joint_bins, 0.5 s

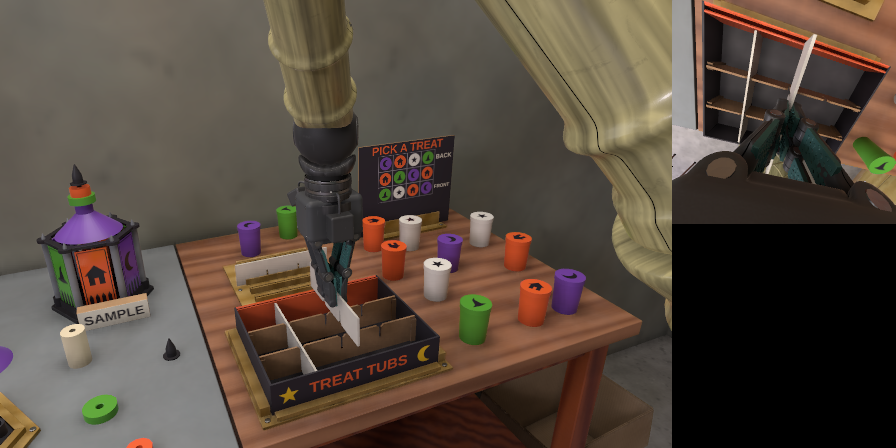R joints 143 -8 -47 127 48 -44 -27, 490 -502 911, -2 2 -100, -77 -64 0, 2. Torso joints 535. Base. Camera 288 124 1302, 27 -87 -40, -96 -29 -1

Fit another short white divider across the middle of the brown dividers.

128 129 129 129 128 130 126 0 128 128 128 128
